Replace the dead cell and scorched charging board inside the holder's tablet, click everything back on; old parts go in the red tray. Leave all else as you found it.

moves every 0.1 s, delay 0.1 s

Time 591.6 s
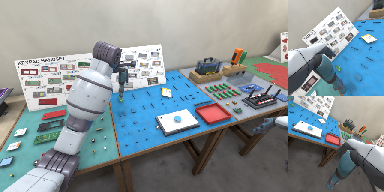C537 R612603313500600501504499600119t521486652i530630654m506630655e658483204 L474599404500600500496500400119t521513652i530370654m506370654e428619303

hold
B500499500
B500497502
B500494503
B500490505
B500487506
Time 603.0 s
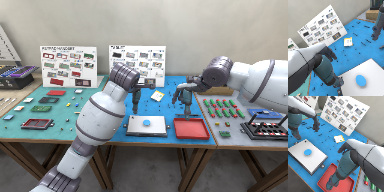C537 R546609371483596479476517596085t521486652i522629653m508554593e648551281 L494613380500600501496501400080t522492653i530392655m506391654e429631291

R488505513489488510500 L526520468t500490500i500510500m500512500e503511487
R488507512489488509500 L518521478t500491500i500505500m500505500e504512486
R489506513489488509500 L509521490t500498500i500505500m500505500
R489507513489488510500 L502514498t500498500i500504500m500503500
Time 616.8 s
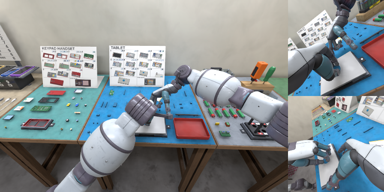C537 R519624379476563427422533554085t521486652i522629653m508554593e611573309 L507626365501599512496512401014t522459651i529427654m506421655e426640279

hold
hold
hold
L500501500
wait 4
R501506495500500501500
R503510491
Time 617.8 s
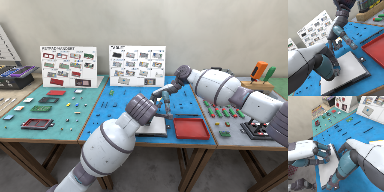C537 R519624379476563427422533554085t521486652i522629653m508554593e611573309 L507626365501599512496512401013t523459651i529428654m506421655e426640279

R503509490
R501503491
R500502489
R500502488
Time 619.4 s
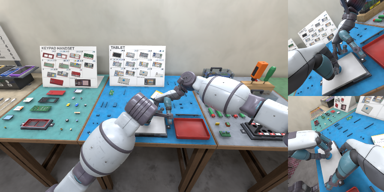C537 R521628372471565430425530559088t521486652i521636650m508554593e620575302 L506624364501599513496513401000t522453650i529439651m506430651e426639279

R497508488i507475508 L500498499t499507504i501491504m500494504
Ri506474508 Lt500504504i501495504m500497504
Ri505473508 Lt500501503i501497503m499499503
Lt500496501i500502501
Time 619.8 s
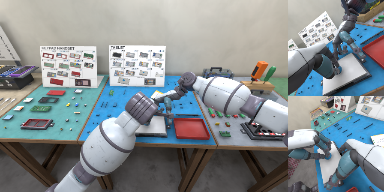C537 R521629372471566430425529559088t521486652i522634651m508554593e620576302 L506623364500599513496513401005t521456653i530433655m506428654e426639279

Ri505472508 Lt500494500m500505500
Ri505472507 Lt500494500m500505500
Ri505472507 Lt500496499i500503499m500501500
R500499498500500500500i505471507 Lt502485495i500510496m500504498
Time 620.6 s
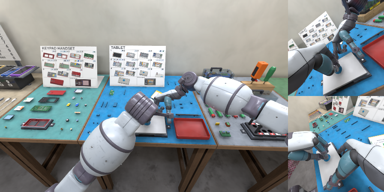C537 R520628374468567433427527562083t521486652i524625655m508554593e621576301 L506623364500599513496513401000t521446652i531436655m506438652e426639279

Ri501480504 Lt502484493i499512495m500502499
R501501494498496499500i501481504 L501499499499500500500t501490495i499508496m499500500
R501501496497495499500i501482504 L501499500498500500500t500498498i498503499m499498501
R500502497497494499500i500483504 L500499501497500500500t499503500i499500500m500496502
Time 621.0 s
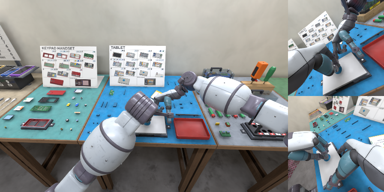C537 R520628374469566431426528561083t521486652i523625654m508554593e620576302 L507623365500599512496512401000t521447652i532435654m505437653e427639280

R500503497497494498500 L500499501497500500500
R501502497497494498500i501485503 L500499501497500500500t500501500m500498501
R501501498497495499500i501487503 L501499501497500500500
R501501498497495499500i501488503 L501499501496500500500t502488496i499508497m500504498
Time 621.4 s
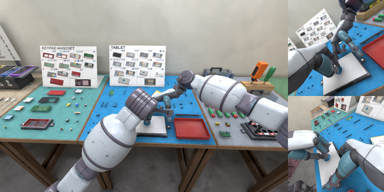C537 R520628375473564428423531556082t521486652i522623655m508554593e616576305 L507623365500600507496507400000t520450652i531435655m505434654e429638282

R502501498497495498500i501490502 L501499501496500500500t503478490i499514493m501507496
R502500499497495498500i501492502 L501499501497500500500t503475488i499517492m501508496
R501499500497495499500i501493502 L500499501497500500500t503484493i499511495m501504498
R501495503i500494501 L500499501t501493497i497504498m500502499
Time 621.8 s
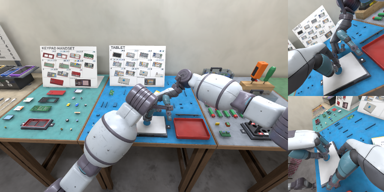C537 R520628376477563426421533553082t521486652i522622655m508554593e613576307 L507623366500600502496502400000t520443649i535440653m506436653e430637283

R501489506i500496501 Lt500502500i496496501m500499500
R501489505i500499500 Lt500506502i498495502m499498501
R500494503i500505498 Lt501506502i500497502
Ri500512497 Lt501505501i501497501
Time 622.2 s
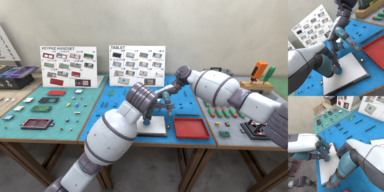C537 R521625378478562425420534550078t521486652i522615657m508554593e610574310 L507623366500600501496501400000t519446650i532435654m505434654e431637284

Ri499514496
R500500500 Lt502490497i499508497m501504499
Lt503478492i498515494m501507497
Ri500503499 Lt504475490i498517493m501508496
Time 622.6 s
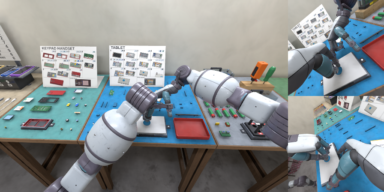C537 R521625378479562424420534550084t521486652i521627654m508554593e609574310 L507623366500600501496501400000t520446650i532437654m506436654e431637284

Lt503480491i498514493m500506496
Lt502498497i498501498m500496499
Lt500524503i497477503m499481501
Lt500538504i499466504m499474502
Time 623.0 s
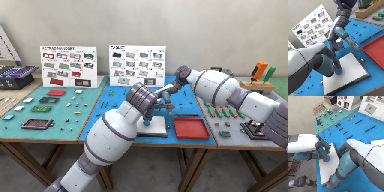C537 R521625378479562424420534550085t522486652i521628653m508554593e609574310 L507623366500600501496501400000t519443647i533438652m505430653e431637284

Lt500537505i501471504m500479502
Lt500520502i499482501m501488500
Li498493500
Lt501501500i497497499
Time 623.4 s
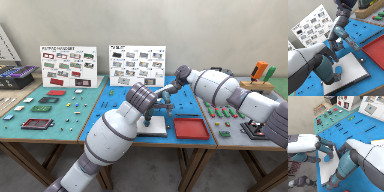C537 R521625378479562424420534550085t522486652i521628653m508554593e609574310 L507623366500600501496501400050t519478652i532407656m505408655e431637284

Lt501499500i498500499
hold
L500501500t501499501
L500502500i500501500m500501500
L500503500
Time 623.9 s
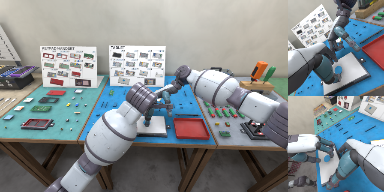C537 R521625378479562424420534550085t522486652i521628653m508554593e609574310 L507623366500600501496501400049t520477653i531407655m506407655e431637284

L500503500t501499500i499501500
hold
hold
hold
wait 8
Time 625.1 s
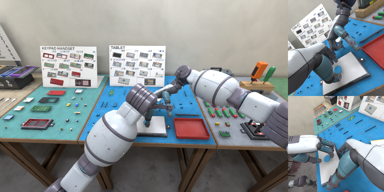C537 R521625378479562424420534550085t522486652i521628653m508554593e609574310 L507624366500600501496501400047t521476653i530408655m506408654e431637284

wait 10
L500504500499500501500
L500509500
L500512500
L499511500
L499507500
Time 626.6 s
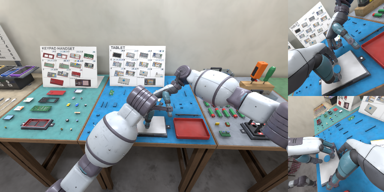C537 R521625378479562424420534550085t522486652i521628653m508554593e609574310 L507627366500600500496500400047t521476653i530408655m506408654e430638282

hold
hold
L500503500t500499500i500503500m500502500
Lt500496500i500506500m500505500
hold
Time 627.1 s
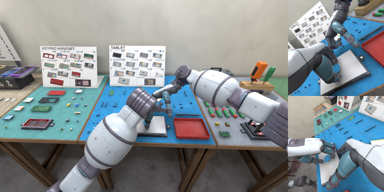C537 R521625378479562424420534550085t522486652i521628653m508554593e609574310 L506628366500600501496501400047t521476653i530408655m506409654e430638282

Lt500496500i500506500m500505500
Lt500496500i500507499m500505500
Li500508499m500505500
Lt500501500m500505500
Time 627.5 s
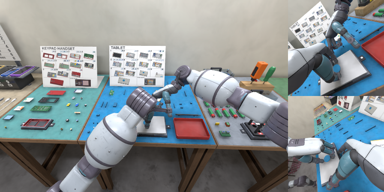C537 R521625378479562424420534550085t522486652i521628653m508554593e609574310 L506628366500600501496501400037t521472653i530412655m506416655e430638282

Li500505500m500505500
Li500504500m500501500
Li500505500
Li500505500
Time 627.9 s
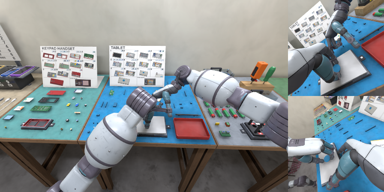C537 R521625378479562424420534550085t522486652i521628653m508554593e609574310 L506628366500600501496501400034t521473653i530418655m506419655e430638282

Lt501493499i500504499m500503499
Lt502482497i500511497m500507498
Lt503472493i500517494m501510497
Lt502472492i500519493m501510496
L500500500t502472492i499520494m501511496
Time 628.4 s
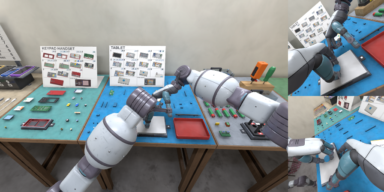C537 R521625378479562424420534550085t522486652i521628653m508554593e609574310 L506628366500600501496501400028t522469653i530420655m505421654e430638282

L500498500m500512496
L500496500
L500496499501501500500t501479494i499514495m501509497
L499498496507500500500t501487497i499508497m501505498
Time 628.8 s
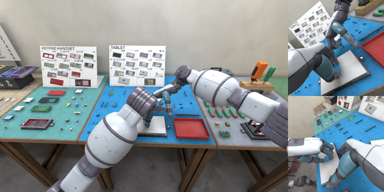C537 R521625378479562424420534550085t522486652i521628653m508554593e609574310 L507627366500600500496500400019t522464652i530425654m505423654e430638282

L499498494512500500500t501487497i500510497m501508498
L500499495510500500500t501486497
Lt501486496i499512496m501509497
Lt501486496i499513496m501510496
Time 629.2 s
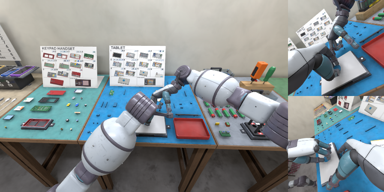C537 R521625378479562424420534550085t522486652i522628653m508554593e609574310 L507625365500599511496511401014t522459651i530425654m505423655e427640279

L500502500t501485495i499514495
hold
Lt501483494i499515494m501511495
hold
Lt502481494i499516494
hold
Lt502480493i499517494m501512495
hold
R500504497
R500509492
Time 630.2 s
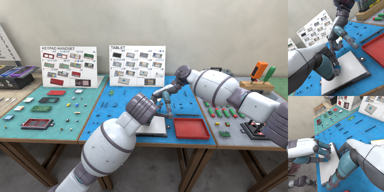C537 R521625378479562424420534550085t522486652i521628653m508554593e609574310 L506625365500599512496512401014t522458651i530425655m506423656e427640279

R501510491e507501496 L500501499
R501506492e507499497
R500502494e505500497
R500502492
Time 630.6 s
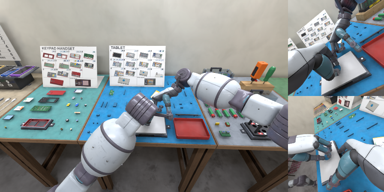C537 R521627375479562425420534550085t522486652i521630653m508554593e612574308 L506625365500599512496512401014t522458651i530425655m506423656e427640279

R499503489
R499503485499499499500i502498501
R499504481i503495502
R498504477
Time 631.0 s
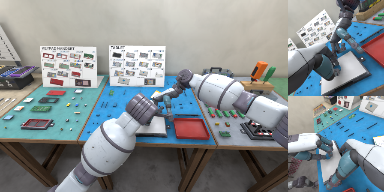C537 R521627373477563426421533552088t522486652i519635650m508554593e615575306 L506626365500599511496511401014t522458651i530425655m506423656e427640279

R497505479i506488506
Ri508484508
Ri509480509 L500499499
R495507486i510476510 L500497498
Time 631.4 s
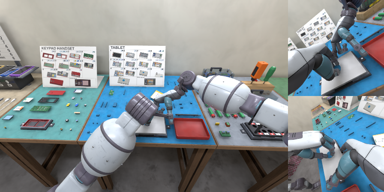C537 R521627370474565428424532556092t521486652i517643646m508554593e620575302 L506626365500599511496511401014t522458651i530425655m506423656e427640278

R495508486i510473511 L500496498
R496509485i511472511 L500494497
R496509484i511471510 L500493497
R496510484i510469510 L500492497
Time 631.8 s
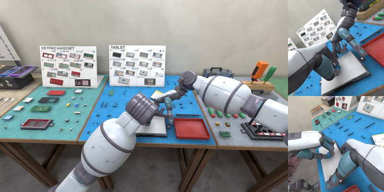C537 R521628370473565429424531557090t521486652i519639648m508554593e620576301 L506626364500599511496511401014t522458651i530425655m506423656e427640278

R496511483i509467510 L500490497
R496511481i508467509 L500489497
R496511480i508467509
Ri508466509 Lt501486496i499511496m500508496
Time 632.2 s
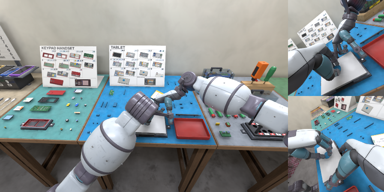C537 R521629371472565430424530558088t521486652i521635650m508554593e620576301 L506623364500599512496512401014t523459652i530426654m506424656e427639279

Ri508464509 L500498499501500500500t501487496i499510496
Ri508464508
Ri507463508
Ri507463508
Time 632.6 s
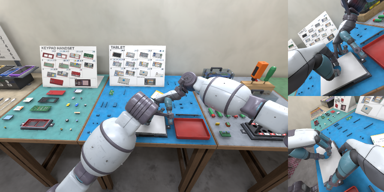C537 R521629371471566430425529559088t521486652i522634651m508554593e621576301 L507623364500599513496513401014t522461652i530427654m505425655e427639279

Ri507463508
Ri507463508
Ri507463508 L500497497
L500496496
L500496496
Ri507462508
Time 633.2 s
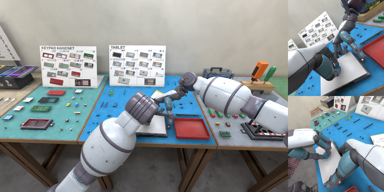C537 R521629371471566430425529559088t521486652i522634651m508554593e620576301 L506623364500599513496513401014t522461652i530427654m505425655e427639279

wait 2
R497508483 L498495497e496497503
R497507487 L496492497
R497506491i506462507 L495491498
R498505492i506465506 L495492499
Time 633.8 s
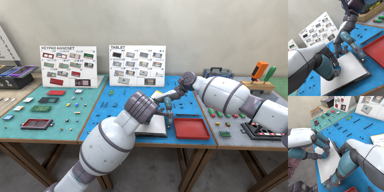C537 R521629372472565430424530558086t521486652i523630652m508554593e619576302 L506621364500599513496513401014t522461652i530427654m505425655e426638280

R499503493i504469505 L492493499
R500502495t500502501i501483504 L487495500
R501501497t500505501i498497500e485496510 L477498502500500499500
R504498500i497502499e487494510 L467500504
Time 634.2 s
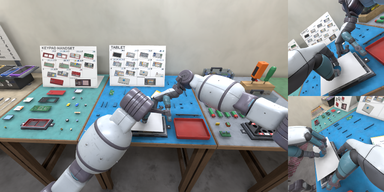C537 R520629375475564427423532555081t522487652i525622655m508554593e614576306 L501619365500599513496513401014t522461652i530427654m505425655e422638279

R509492505t500506501i498502499e489492509 L459502507499500499500
R513487510t500505501 L456502511499499499500t501484495i500510496m501507497
R514485511502498499500i500503499 L460503518
R512488507506499499500 L470503526t501481493i499512495m501508496
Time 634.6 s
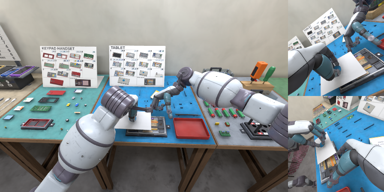C537 R525625379478563425421534551074t521493653i522621655m508554593e612573309 L484620369502599512497512401014t522461652i530427654m505425655e410637276

R511491499511499499500 L483502535t502478492i499513495m501509496
R510494493515499499500 L493502542t502477491i499514494
R510495490518499500500t500501499 L501502548e509487523
R509496490518499500500t500502499 L504501551e512485526
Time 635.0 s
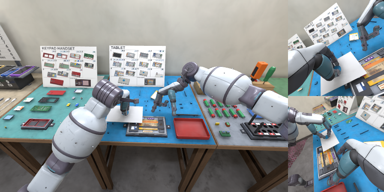C537 R528622379480573435421527555072t521495654i522621655m508554593e619570305 L477621382502599511497511401014t522461652i530427654m505425655e410634280

R509496490518499499500t500503500 L505501551e515485526
R509496490518500499500t500504500 L505503547e516486523
R509495490518500500500t500505500 L504509534e511493513
R509496489518500500500e527494476 L503515519e505500503
